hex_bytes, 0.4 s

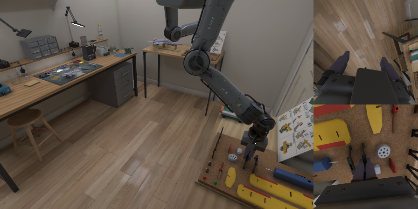R 433 647 559, 0 100 0, -87 0 49, 9. L 391 390 1433, 0 100 0, 38 0 -92, 94. Base. Camera 1534, 1 55 84, 100 -1 0

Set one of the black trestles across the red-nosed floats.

6A187C666806802532FFC800800800800800800000800800800
